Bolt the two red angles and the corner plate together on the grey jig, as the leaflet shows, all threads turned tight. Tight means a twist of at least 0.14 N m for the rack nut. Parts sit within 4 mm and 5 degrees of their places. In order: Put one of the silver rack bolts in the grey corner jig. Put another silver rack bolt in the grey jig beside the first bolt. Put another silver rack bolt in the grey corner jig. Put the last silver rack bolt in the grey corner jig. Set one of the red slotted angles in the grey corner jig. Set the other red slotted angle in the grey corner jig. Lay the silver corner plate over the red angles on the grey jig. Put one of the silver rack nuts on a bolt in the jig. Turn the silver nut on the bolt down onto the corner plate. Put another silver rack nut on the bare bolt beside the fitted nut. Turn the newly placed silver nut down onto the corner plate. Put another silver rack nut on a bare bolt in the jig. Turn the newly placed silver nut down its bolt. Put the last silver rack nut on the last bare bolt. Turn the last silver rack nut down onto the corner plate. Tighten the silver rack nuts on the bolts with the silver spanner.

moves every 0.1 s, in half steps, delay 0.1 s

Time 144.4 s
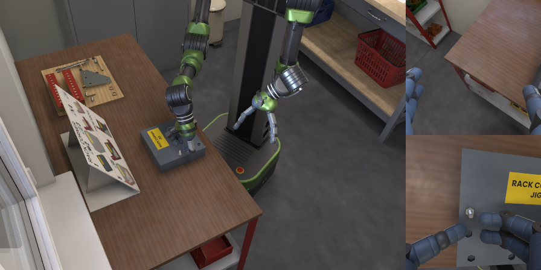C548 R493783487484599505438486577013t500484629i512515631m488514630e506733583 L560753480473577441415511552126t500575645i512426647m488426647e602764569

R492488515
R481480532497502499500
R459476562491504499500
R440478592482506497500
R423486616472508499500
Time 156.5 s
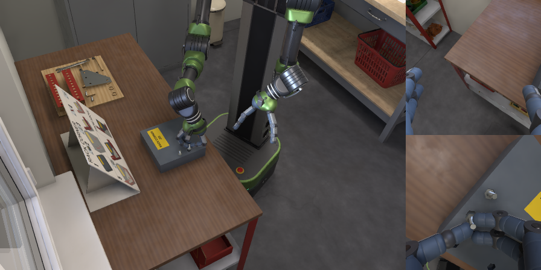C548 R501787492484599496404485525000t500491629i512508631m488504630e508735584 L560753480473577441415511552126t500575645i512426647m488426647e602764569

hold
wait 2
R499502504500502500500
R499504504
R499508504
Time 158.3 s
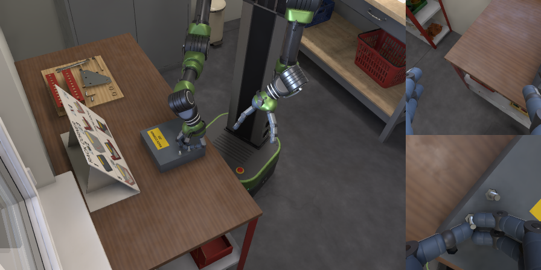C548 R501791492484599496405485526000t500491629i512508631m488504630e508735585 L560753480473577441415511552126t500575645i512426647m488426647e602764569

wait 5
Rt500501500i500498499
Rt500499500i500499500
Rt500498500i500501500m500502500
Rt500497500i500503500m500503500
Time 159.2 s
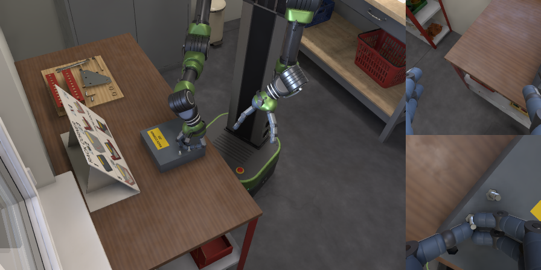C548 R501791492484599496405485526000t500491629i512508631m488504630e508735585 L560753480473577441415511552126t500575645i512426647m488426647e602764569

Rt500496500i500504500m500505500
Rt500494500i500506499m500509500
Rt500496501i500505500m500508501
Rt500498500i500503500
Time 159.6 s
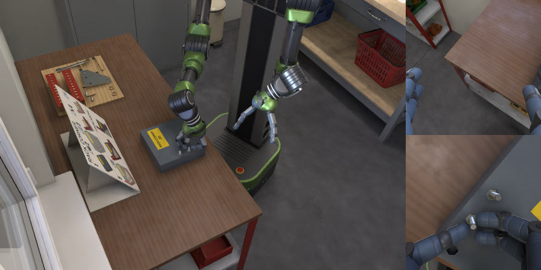C548 R501791492484599496405485526007t500486629i512512631m488509630e508735585 L560753480473577441415511552126t500575645i512426647m488426647e602764569

hold
hold
R501494502
R499488503
R499474503
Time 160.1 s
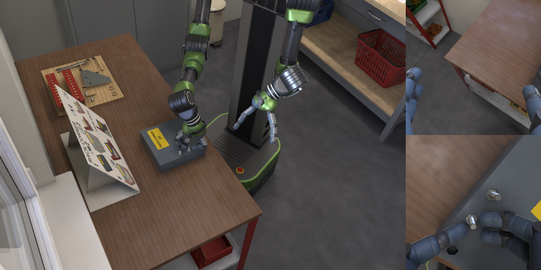C548 R501791492484599496405485526013t500484629i512515631m488515630e508735585 L560753480473577441415511552126t500575645i512426647m488426647e602764569

R499458504
R499452504
R501456504
R501468502
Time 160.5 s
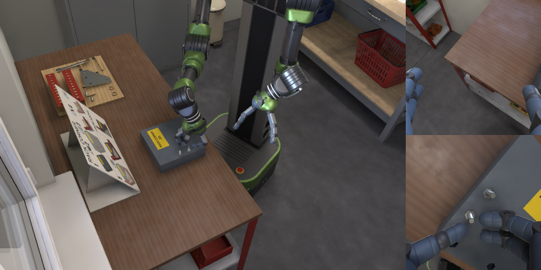C548 R501787492484599496405485526013t500484629i512515631m488515631e508735584 L560753480473577441415511552126t500575645i512426647m488426647e602764569

R501480502
hold
hold
hold
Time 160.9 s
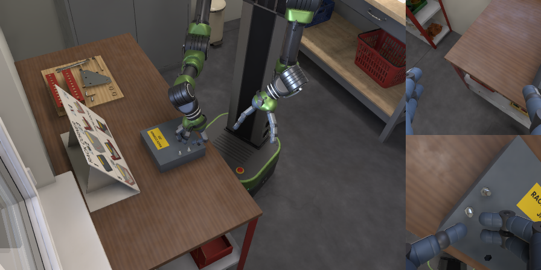C548 R501783492484599496405485526013t500484629i512515631m488515631e508735584 L560753480473577441415511552126t500575645i512426647m488426647e602764569

hold
hold
R489490512499504498500
R473482521497506499500
R445476543492512496500
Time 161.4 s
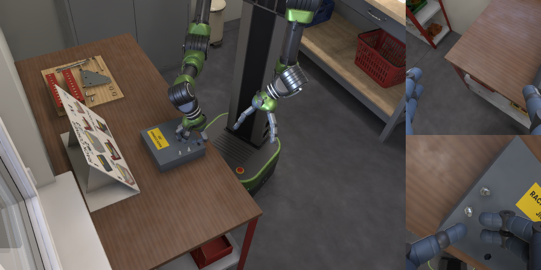C548 R501782493484599496405486527013t500484629i512515631m488515631e507735584 L560753480473577441415511552126t500575645i512426647m488426647e602764569

R416478566484518497500
R395484583475524496500
R385490593467528496500
R385496593463530497500
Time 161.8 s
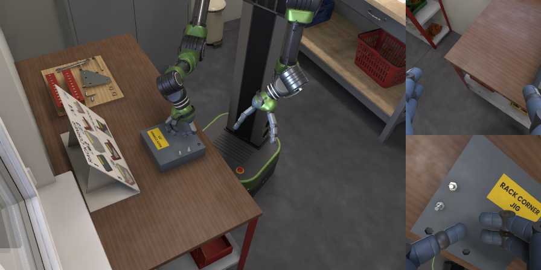C548 R489779501486598490407490537013t500484629i512515631m488515631e503742592 L560753480473577442415511552126t500575645i512426647m488426647e602764569

R391498591460530499500
R394500588458532499500
R397500584458532501500
R399500584458534501500
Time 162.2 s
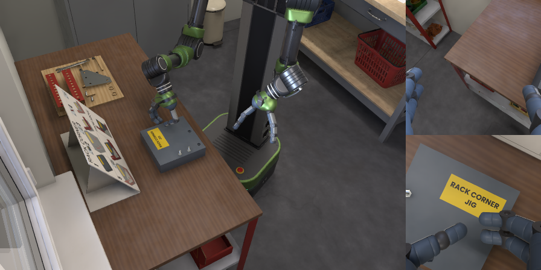C548 R474779512485595474413500550013t500484629i512515631m488515631e500753611 L560753481473577441415511552126t500575645i512426647m488426647e602764569

R397500583461536502500
R394500586463538502500
R388500590467542502500
R385500591477544499500
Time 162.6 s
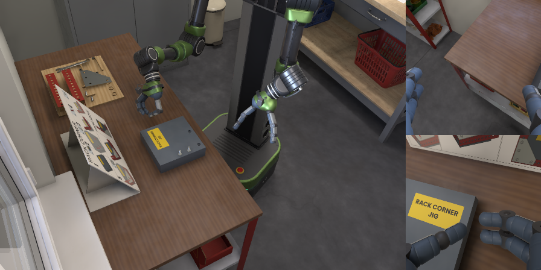C548 R456779526477587456425513565013t500484629i512515631m488515631e502760627 L560753481473577441415511552126t500575645i512426647m488426647e602764569

R381500592488546496500
R383498587503546491500
R387500584514546485500
R391498578523544482500
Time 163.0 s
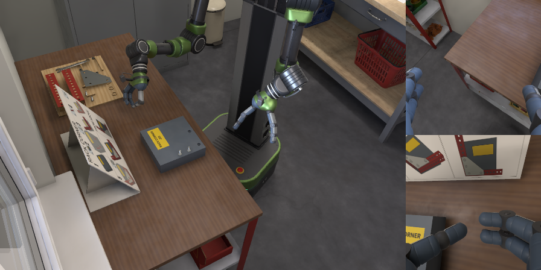C548 R438779539469585457443519580013t500484629i512515631m488515631e503762635 L560753481473577441415511552126t500575645i512426647m488426647e602764569

R397498576527540479500
R402496572530538477500
R405496569532536475500
R405496569532536475500
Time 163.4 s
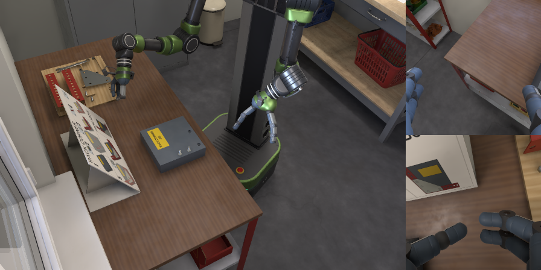C548 R422779550472593476463513592013t500484629i512515631m488515631e495760632 L560753481473577441415511552126t500575645i512426647m488426647e602764569

R403498570534536474500
R397504572534536474500
R394512575532534475500
R396534574529532478500
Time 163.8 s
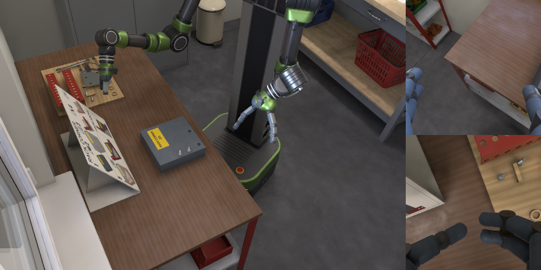C548 R409780560481598494480502598013t500484629i512515631m488515631e483754627 L560753481473577441415511552126t500575645i512426647m488426647e602764569

R406552571523530482500
R431562552516524486500
R459558535510516492500
R480540517
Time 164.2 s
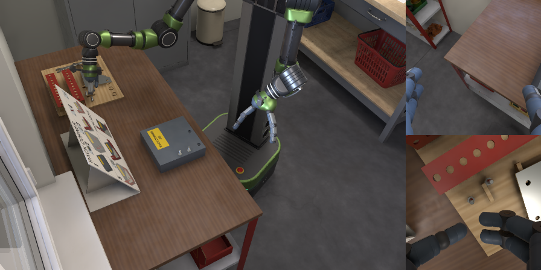C548 R393787571494599511496489599013t500484629i512515631m488515631e471747625 L560753481473577441415511552126t500575645i512426647m488426647e602764569

hold
R499508503
hold
hold
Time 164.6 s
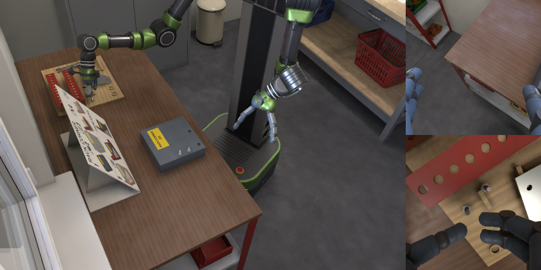C548 R391791572495599512499488599013t500484629i512515631m488515631e469746625 L560753481473577441415511552126t500575645i512426647m488426647e602764569

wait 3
R502496499
R504496499
hold
hold
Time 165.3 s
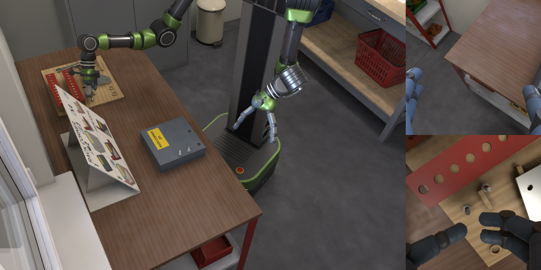C548 R391792572495599512499488599013t500484629i512515631m488515631e469746625 L560753481473577441415511552126t500575645i512426647m488426647e602764569

hold
R501512497
R499524496499502503500
R499538496
R499542496
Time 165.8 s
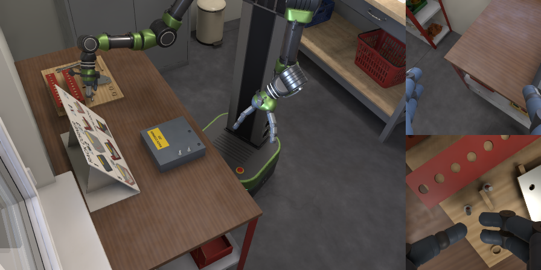C548 R392792572495599512499488599013t500484629i512515631m488515631e469746625 L560753481473577441415511552126t500575645i512426647m488426647e602764569

R501542497
R502538499
R503526501
hold
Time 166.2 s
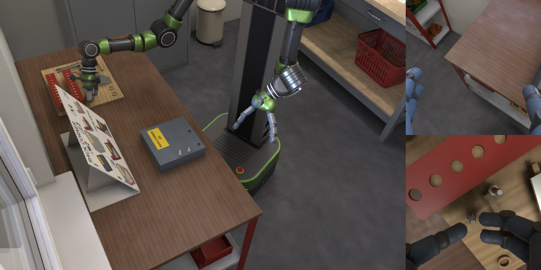C548 R391799571494599512500488599013t500484629i512515631m488515631e470746625 L560753481474577441415511552126t500575645i512426647m488426647e602764569

hold
hold
Rt500504500i500496500m500496500
Ri500495500m500495500
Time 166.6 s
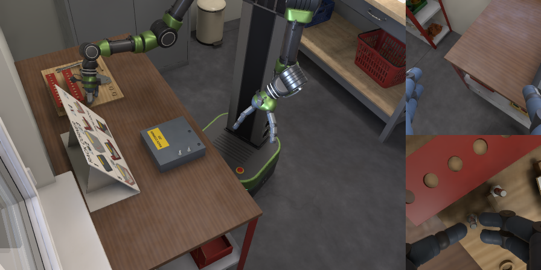C548 R391801571494599512499488599013t500484629i512515631m488515631e470747625 L560753481473577441415511552126t500575645i512426647m488426647e602764569

Rt500504500i500495500m500495500
Rt500505500i500495500m500495500
Ri500495500m500495500
Rt500505500i500495500m500495500
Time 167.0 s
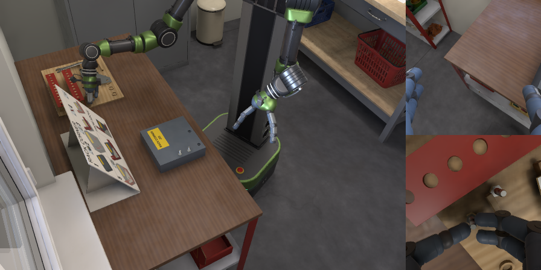C548 R391801571494599512500488599004t500488629i512510631m488510631e470747625 L560753481474577441415511552126t500575645i512426647m488426647e602764569

Rt500501499i500499499m500500499
Rt500502498i500498498m500500499
Rt500501498
Rt500503499i500496498m500498500
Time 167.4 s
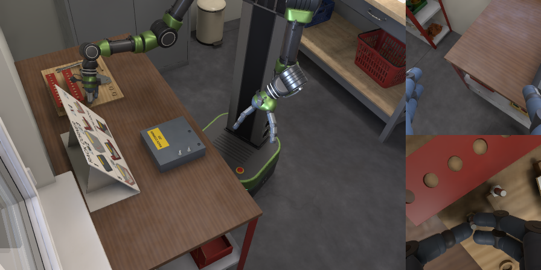C548 R391801571494599512500488599000t500491629i512509631m488507630e470747625 L560753481473577441415511552126t500575645i512426647m488426647e602764569

hold
hold
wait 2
R501486502
R503472501500498500500
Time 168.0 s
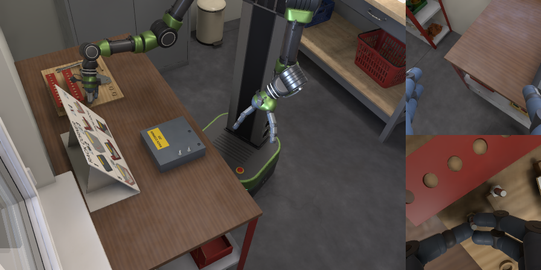C548 R391801571494599512500488599000t500491629i512509631m488505630e470747625 L560753481473577441415511552126t500575645i512426647m488426647e602764569

R509444497498492501500
R522422489495486504500
R550412473489478510500
R577416460484472514500
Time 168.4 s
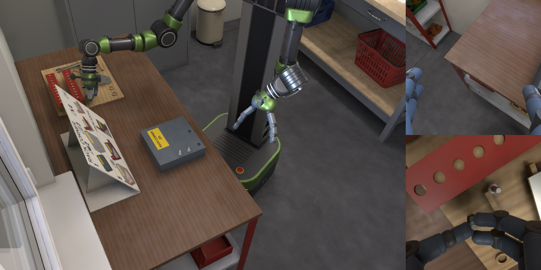C548 R392795571493599511497489599000t500491629i512509631m488505630e470747625 L560753481474577441415511552126t500575645i512426647m488426647e602764569

R599436448477466520500
R606458444474464523500
R608478443472462524500
R604488445472462524500
